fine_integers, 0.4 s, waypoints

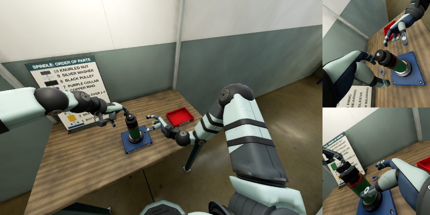R 500 -40 145, 27 94 -20, 96 -27 -1, 80, tips 13 -7 104, 20 86 105, 5 86 105, -8 34 55. L 508 82 210, 0 -1 -100, -68 73 -1, 65, tips 13 -3 105, 16 -86 103, 5 -76 105, -8 -34 55. Base. Camera 139 -22 603, 70 -19 -69, -26 -97 0
50038,-3998,14529,-15831,-11826,-12765,8011,1266,-676,10441,1969,8591,10499,517,8599,10530,-817,3380,5528,50780,8192,20956,11445,-29257,89,6530,1252,-291,10484,1570,-8572,10320,502,-7590,10514,-827,-3402,5514,0,0,0

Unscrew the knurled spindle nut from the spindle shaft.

49688,-3801,14739,-15820,-11839,-12793,7974,1274,-652,10441,1965,8595,10497,521,8604,10526,-807,3408,5579,47079,6574,21081,11189,-29307,56,5540,1319,-278,10480,1938,-6698,10530,534,-7548,10511,-825,-3375,5496,-26,50,15
